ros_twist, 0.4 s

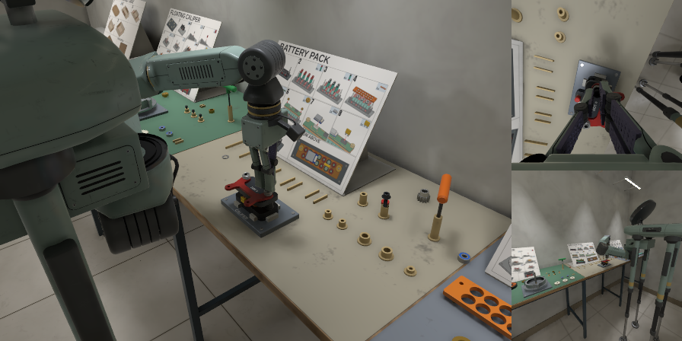R 514 40 106, -1 -2 -100, -96 -27 1, 9. Base. Camera 86 -554 572, 48 71 -52, 81 -58 -5

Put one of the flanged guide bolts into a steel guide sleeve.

twist: {linear: {x: 0.001, y: -0.004, z: 0.000}, angular: {x: 0.01, y: 0.00, z: -1.78}}
gripper: {position: 0.000}
cmd_vel: {linear: {x: 0.000, y: 0.000}, angular: {z: 0.000}}
